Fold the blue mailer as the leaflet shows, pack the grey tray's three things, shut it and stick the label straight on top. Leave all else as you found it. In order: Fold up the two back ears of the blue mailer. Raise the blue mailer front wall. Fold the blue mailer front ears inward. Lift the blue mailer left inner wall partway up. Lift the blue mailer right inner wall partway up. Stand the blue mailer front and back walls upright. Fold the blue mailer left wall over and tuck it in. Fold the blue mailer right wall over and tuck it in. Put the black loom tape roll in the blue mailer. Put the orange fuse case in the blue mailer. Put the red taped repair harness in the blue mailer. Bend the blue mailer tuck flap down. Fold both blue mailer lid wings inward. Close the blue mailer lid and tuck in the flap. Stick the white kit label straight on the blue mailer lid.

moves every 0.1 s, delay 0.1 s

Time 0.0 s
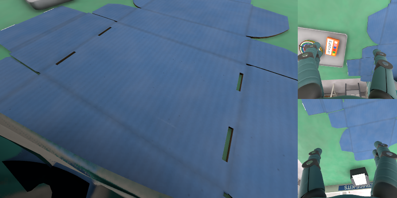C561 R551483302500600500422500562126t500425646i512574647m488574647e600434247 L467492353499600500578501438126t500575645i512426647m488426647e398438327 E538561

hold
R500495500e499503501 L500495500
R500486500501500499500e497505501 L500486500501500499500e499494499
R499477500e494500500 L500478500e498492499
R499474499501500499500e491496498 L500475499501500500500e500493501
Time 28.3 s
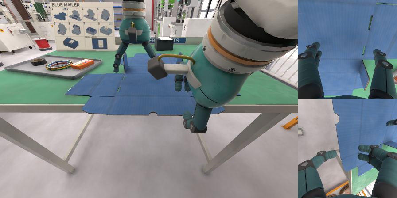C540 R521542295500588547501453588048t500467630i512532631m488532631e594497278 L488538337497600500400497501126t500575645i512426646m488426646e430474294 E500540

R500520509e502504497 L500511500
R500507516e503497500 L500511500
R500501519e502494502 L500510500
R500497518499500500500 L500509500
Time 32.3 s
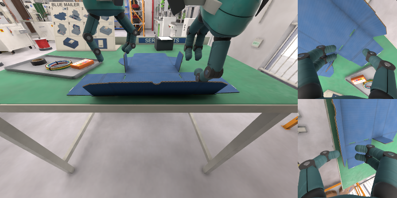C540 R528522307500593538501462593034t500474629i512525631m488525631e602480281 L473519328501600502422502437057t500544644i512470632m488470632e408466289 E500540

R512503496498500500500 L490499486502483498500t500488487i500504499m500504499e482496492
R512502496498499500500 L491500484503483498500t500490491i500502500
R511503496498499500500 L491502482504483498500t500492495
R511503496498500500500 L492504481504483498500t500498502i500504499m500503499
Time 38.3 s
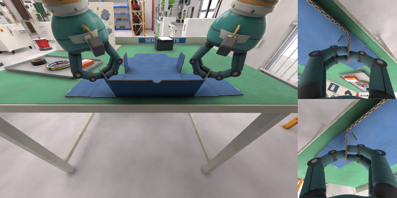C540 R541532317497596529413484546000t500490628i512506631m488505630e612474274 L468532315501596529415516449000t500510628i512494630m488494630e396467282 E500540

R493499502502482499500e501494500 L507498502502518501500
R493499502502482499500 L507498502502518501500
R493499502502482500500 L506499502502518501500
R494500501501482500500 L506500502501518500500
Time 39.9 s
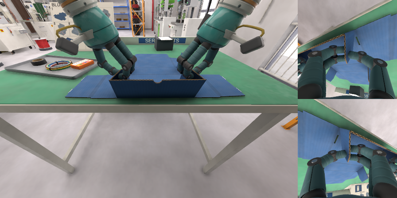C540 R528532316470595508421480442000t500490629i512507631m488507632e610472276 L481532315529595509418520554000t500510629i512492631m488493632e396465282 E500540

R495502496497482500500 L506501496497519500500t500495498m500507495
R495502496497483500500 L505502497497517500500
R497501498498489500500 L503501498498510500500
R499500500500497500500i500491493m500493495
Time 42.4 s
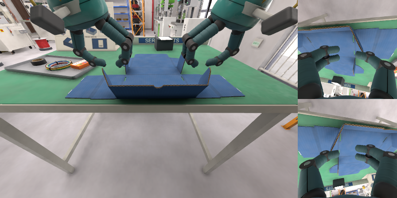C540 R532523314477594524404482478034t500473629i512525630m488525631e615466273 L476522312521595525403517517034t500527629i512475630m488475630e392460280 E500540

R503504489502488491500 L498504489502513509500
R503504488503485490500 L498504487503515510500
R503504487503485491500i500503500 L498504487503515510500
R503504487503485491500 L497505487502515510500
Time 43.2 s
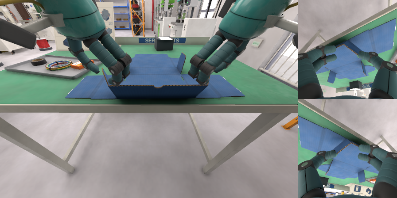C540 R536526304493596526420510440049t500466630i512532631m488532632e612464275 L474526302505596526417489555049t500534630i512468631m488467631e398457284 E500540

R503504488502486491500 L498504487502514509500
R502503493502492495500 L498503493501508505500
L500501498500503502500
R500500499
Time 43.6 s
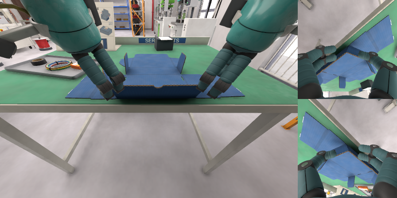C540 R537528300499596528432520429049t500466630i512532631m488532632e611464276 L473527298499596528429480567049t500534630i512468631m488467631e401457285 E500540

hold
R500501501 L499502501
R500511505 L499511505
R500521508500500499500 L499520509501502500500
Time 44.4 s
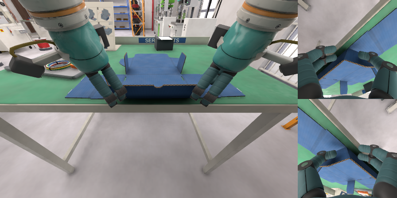C540 R537536303500596529435522427048t500467630i512532631m488532631e610469277 L473536302500596529433478571048t500533630i512468631m488468631e401461286 E500540

R493498504500484495500t500503500i500496500m500495500 L507498505500516505500t500497499i500505499m500504499
R492498504500484495500t500506499i500495499m500495499 L508498504500516505500t500496499i500505499m500506499
R492498503500486496500t500506499i500495499m500494499 L508498503500514504500t500494500i500505500m500505500
R492499502500488497500t500501499i500499499m500499499 L508498502500512504500t500497500i500502500m500502500
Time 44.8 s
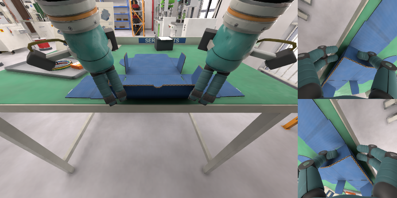C540 R533536306500596529457526414038t500472630i512527631m488527631e606467280 L476535305500596529455474585039t500529629i512473630m488473630e405459288 E500540

R493499501500490497500t500502499i500498499m500498499 L508499501500510503500t500498499
R494500500500491497500t500504498i500496499m500496499 L507500500500509502500t500497498i500503499m500502499
R494500499500492498500t500503498i500498499m500497499 L506501499500508502500t500494497i500505498m500505498
R494500499500492498500t500503499i500498500m500497499 L505500499500508503500t500493497i500505497m500506497
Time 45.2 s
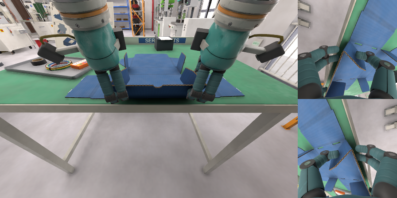C540 R530536306500596529472528408032t500475628i512524629m488524630e603466282 L479535305500596529470473591033t500525628i512476630m488475630e408458289 E500540

R495500499500492498500i500498500 L505500498500508503500t500492498i500506498m500506498
R496501498500493498500m500498500 L504501498500507502500t500497500i500503500m500503500
R496501498500494498500t500502500i500498500m500498500 L504501498501507502500t500500501i500500501m500501501
R496501498500494498500t500503500i500498500m500497500 L504501498501506502500t500500501i500500501m500502501
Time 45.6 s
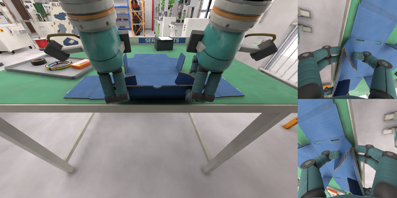C540 R528536306500596529483528406028t500477628i512522629m488522629e601466283 L481536304500596529481472594022t500519627i512481628m488480629e411458290 E500540

R497501498500494498500t500504500i500498500 L503501498500505501500t500499500i500501501
R498501498500495498500i500498500m500497500 L503501499500505501500t500498500i500502501m500503500
R497501498500496499500 L503501498500505501500t500497499i500503500
R497501498500496499500t500502499i500498500m500498500 L503501498500504501500t500497499m500503499
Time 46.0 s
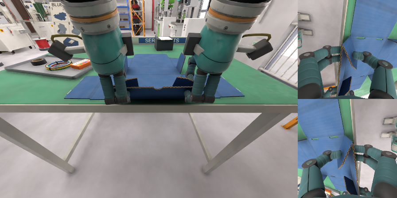C540 R527536305500596529492529405023t500480628i512520629m488520630e600466284 L482536304500596529490471595021t500519628i512482630m488481630e412458291 E500540

R498501498500496499500t500502499 L502501498500503501500t500497499i500502499m500503499
R499501498500497499500t500502499i500498500m500498499 L501501498500503501500t500498500i500502500
Rt500503500m500498500 Lt500497500
Ri500498500m500498500 Lt500497499i500503499m500503499
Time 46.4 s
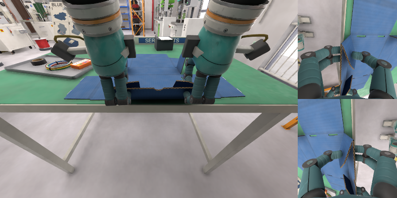C540 R526537304500596529497529404019t500481628i512518629m488518629e599466285 L483536303500596529495471596016t500517628i512484629m488483629e413458291 E500540

Rm500498500 Lt500497499
Rt500502500i500498500m500497500 Lt500496499i500504499m500504499
R500500500t500502499
Rt500503499i500498500 Lt500497499i500504499m500504499
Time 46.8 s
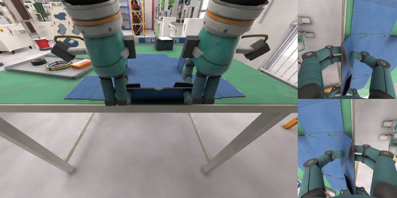C540 R526537304500596529497529404016t500483628i512516629m488516630e599466285 L483537303500596529495471596011t500514628i512486629m488486629e413458291 E500540

Rm500498499 Lt500497499
Ri500498500 Lt500497499i500503500m500503500
Rt500502500m500498500 Lt500497499i500503500m500503500
Rt500502500m500498500 Lt500497499m500503500
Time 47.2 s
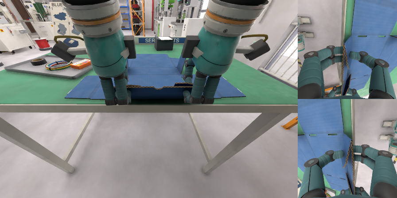C540 R526537304500596529497529404012t500485628i512514629m488515629e599466285 L483537303500596529495471596007t500512627i512489629m488488629e413458291 E500540

Rt500503500i500499500m500498500 Lt500496499i500503499m500504499
Rt500502499 Li500503499
Rt500503499i500498500m500497499 Li500504499m500504499
R501500501500502501500t500501500i500499500m500499500 L499500501500498500500t500498499i500502499m500502499
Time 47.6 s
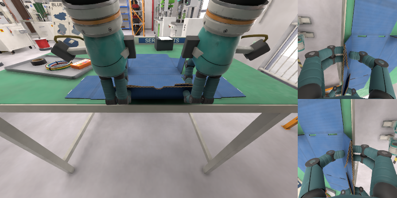C540 R526537304500596529497529404010t500486628i512513629m488514630e599466285 L483536303500596529495471596006t500512628i512489629m488489629e413458291 E500540

R503499503500506502500t500499500i500501500m500501500 L497499503500494499500t500500499i500500499m500500499
R505498504500509502500t500498500i500502500m500502500 L495498504499491498500t500501500i500499500m500499500
R506498504500509502500t500497500i500503500m500503500 L494498503499491497500t500503500i500497500m500497500
R505499503500508503500t500496500i500504500m500503500 L495498502500492497500t500504500i500495500m500496500
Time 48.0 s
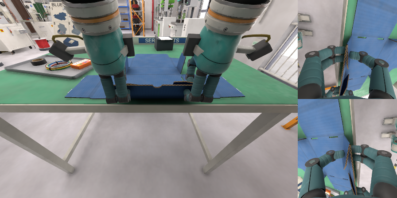C540 R528536305500596529487529405012t500485628i512514629m488516630e601466284 L481536304499596529485472595007t500513628i512489629m488487630e411458290 E500540

R504499502500507503500t500495501i500505500m500504499 L496499502500493498500t500505500i500494500m500496500
R504499501500507502500t500493500i500507500m500505499 L496500501500493498500t500507501i500493501m500494500
R505499501500507502500t500485502i500512501m500513500 L495500501500493498500t500516500i500486501m500485500
R505499500500508502500t500484501m500513500 L494500501500492497500t500518501i500487501m500483500
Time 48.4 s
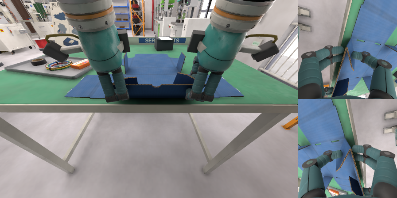C540 R530536306500596529475528407026t500478629i512520629m488522630e603466282 L479535305500596529474472592022t500520629i512482629m488481630e408458289 E500540

R505500500500509503500t500490501i500507501m500508500 L494500500500491497500t500515501m500491501
R507501500500510503500t500499500m500502500 L494500499500490497500t500501500i500497500m500499500
R508501499500511503500t500501500i500504501m500501501 L493500499500489497500t500499501i500496500m500499500
R507498497500512504500 L493498497500488497500t500498500m500499500
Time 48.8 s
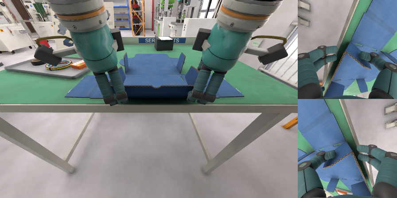C540 R532536306500596529463527411047t500466630i512529630m488532630e605467281 L477535305500596529461473588048t500535629i512471630m488469631e406459288 E500540

R506492493500512504500 L493493493500488496500
R505483488500509503500i500501500 L495483489500491497500i500499501
R503472483500505501500 L498471484500495498500e496480497
R502472485 L499472484
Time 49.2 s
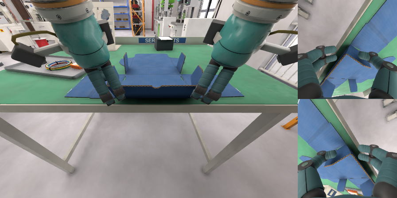C540 R535530302499596529447524419048t500467630i512532631m488532631e609464278 L474530301500596529445476580048t500533630i512468631m488468631e402455286 E500540

R500485492 L500485492500499500500
R500497498
L500501501
hold
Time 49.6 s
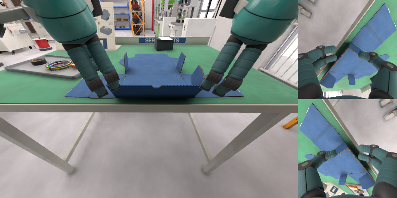C540 R535524299500596529446525419048t500467630i512532631m488532631e609461278 L474524298500596529444476579048t500533630i512468631m488468631e402453286 E500540

R500500500500508503500 L500500499500493498500
R500500500500525508500e500502499 L500500500499477493500
R500500500500538511500 L500500500499465489500
R499500500500542513500 L500500500500461488500
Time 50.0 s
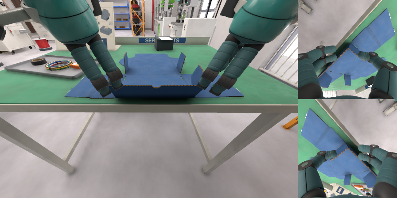C540 R535524299500596529426519436048t500467630i512532631m488532631e609463278 L474524298500596529426481564048t500533630i512468631m488468631e401455286 E500540

R500501500499543513500 L500501500500461488500
R500500500499543513500 L501500500500461488500
R500500500500542513500 L500500500499461488500e499507500
R500500500500542513500 L500500500499461488500
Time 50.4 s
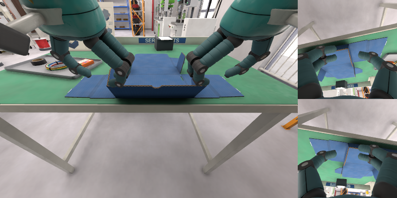C540 R535525299500596529400501495048t500467630i512532631m488532631e610468277 L474524297500596529401497510048t500533630i512468631m488468631e401459286 E500540

R500500500500543513500 L500499500500461488500
R500500500500543512500e499508499 L500499500500461488500
R500500500500542512500 L495500503499466489500t500503505i500495507m500495507
R499500500500542513500 L484498510497476490500t500506509m500495508
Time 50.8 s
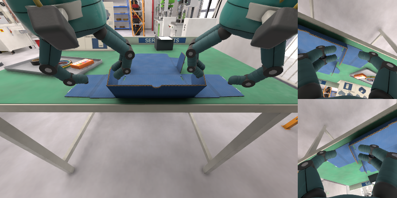C540 R535524299500596529419483556048t500467630i512532631m488532631e610472277 L474524298500596529413514453049t500534630i512468632m488468631e399463284 E500540

R499501500500542513500 L475497515496484491500i500494507m500495507
R500500500500542513500 L473495516496488491500m500497503
R492501500500536511500t500507499i500493499m500492499 L473497516496488491500t500502502m500498502
R474502499500522506500t500501500i500499500m500499500 L473499515497488491500t500501500
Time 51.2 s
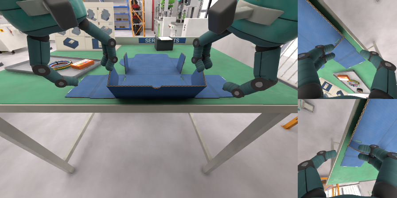C540 R535525299499596529472472592048t500467630i512532631m488532631e608478277 L464523304507597524430522432061t500539639i512461640m488461639e386462274 E500540

R461503499500512503500t500505499i500496499m500495499e460510524 L471503514499488491500
R457503499501509502500t500505500i500495500m500495500e458497525 L470509511503489490500
R457503499501508502500e457494523 L471516507506491490500
R457503498500507502500t500504500i500495500m500495500e457491520 L473522504510492491500
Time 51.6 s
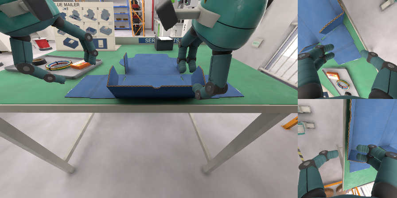C540 R518526298500595530493470595035t500473630i512526631m488526631e589479287 L451525309517595527447532421063t500540639i512461640m488461640e374461260 E500540

R466503498500506502500e466492514 L480520501510495493500
R484501500t500498500i500499500m500499500 L491509499
R497501500t500502499i500496499m500496499
Rt500500499i500499500m500499500 L501500500
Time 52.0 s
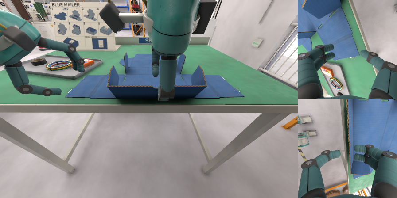C540 R507527298501595530500470595030t500475630i512522630m488522630e580477291 L445532310522590538455544422063t500540638i512461640m488461640e369462253 E500540

Rt500504498i500497499m500497499
R500505502t500504500i500496500m500496500 L500504500
R500514507t500504501 L501513499500499500500
R500522511t500503502 L502520499
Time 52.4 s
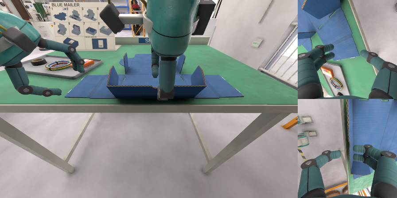C540 R507529299500595530500470595022t500479628i512519630m488519630e581479290 L445533310522590538455544422063t500540638i512461640m488461640e369464253 E500540

R500524512t500499500i500499500m500499500 L502521499e503510504
R500519509t500502498i500498499m500498499 L502517499
R500509504t500500499i500499500m500499500
Rt500503499i500498499m500498499 L500502499
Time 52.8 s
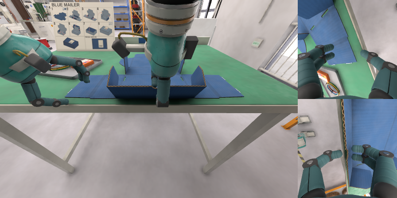C540 R507538303500596530500470596018t500481628i512516630m488516630e581483289 L446541309522590538455544422062t500540638i512461640m488461640e370467254 E500540

Rt500501501i500501501m500501501 Lt500500501
Rt500502500i500499500m500499500
Rt500501501i500499501m500499501 Lt500501501
Rt500504501i500496501m500496501
Rt500504501i500496501m500496501
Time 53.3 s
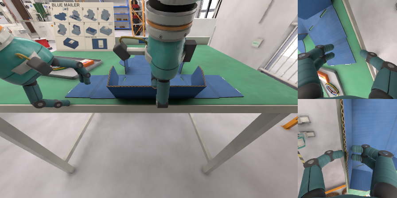C540 R507538303500595530500470595015t500483629i512515630m488515630e581483289 L446541309522590538455544422062t500539639i512461640m488461640e370467254 E500540

Rt500504500i500495500m500495500
Rt500504500i500495500m500495500 Lt500502500
Rt500504500i500495500m500495500
Rt500504500i500495500m500495500
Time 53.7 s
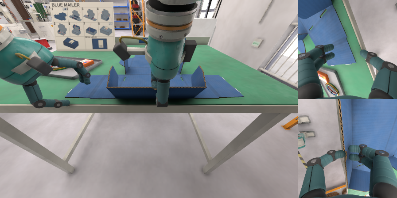C540 R507538303500595530500470595003t500489630i512509631m488509631e581483289 L446541309522590538455544422062t500539639i512461640m488461640e370467254 E500540

Rt500504500i500495500m500495500
Rt500501498i500498498m500498498
Rt500504496i500496497m500496497 Lt500502501
Rt500507494i500494495m500494495
